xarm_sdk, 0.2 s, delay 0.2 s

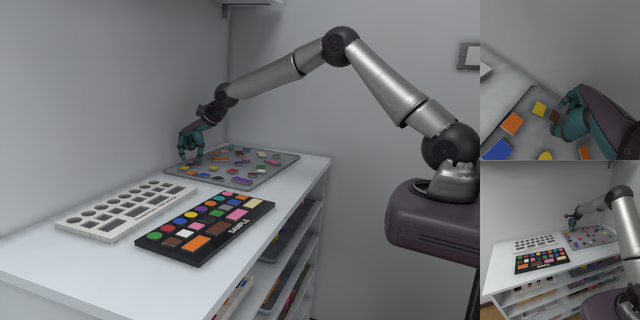R 771 11 38, 0 0 -100, 100 10 0, 22, tips 15 21 125, 15 73 126, 6 43 74, -10 40 66, -22 39 60. Base. Camera 36 931 362, 50 -83 -27, -85 -53 5
arm.set_servo_cartesian([771.4, 11.1, 37.6, 180.0, 0.0, 95.6])
arm.set_gripper_position(193)
arm.move_thumb(15.2, 21.2, 124.8)
arm.move_index(15.2, 72.7, 125.6)
arm.move_middle(6.0, 43.4, 74.1)
arm.move_ring(-10.0, 40.0, 65.9)
arm.move_little(-21.5, 39.3, 59.6)
base.move(0.0, 0.0, 0.0)

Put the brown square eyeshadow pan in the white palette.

arm.set_servo_cartesian([773.4, 9.6, 22.9, 180.0, 0.0, 94.6])
arm.set_gripper_position(176)
arm.move_thumb(15.2, 25.1, 124.8)
arm.move_index(15.1, 69.8, 125.6)
arm.move_middle(6.0, 43.4, 74.2)
arm.move_ring(-10.0, 40.1, 66.0)
arm.move_little(-21.3, 39.3, 59.7)
base.move(0.0, -0.1, 0.0)
